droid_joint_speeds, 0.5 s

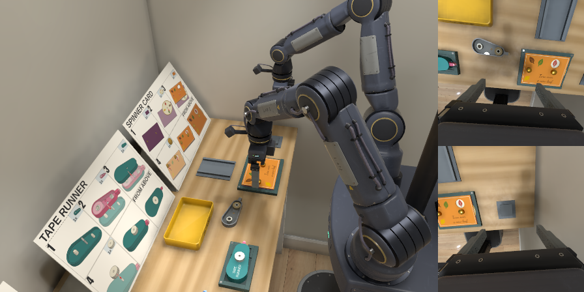R joints 4 15 -25 106 -15 52 -19, 382 -402 151, 0 -1 -100, 0 -100 1, 110. L joints -44 47 -5 93 -15 54 51, 402 -76 131, 0 1 -100, 0 -100 -1, 110. Torso joints 512. Base. Camera 257 795 955, 23 -74 -63, -97 -25 -5

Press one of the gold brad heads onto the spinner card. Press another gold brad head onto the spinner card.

done
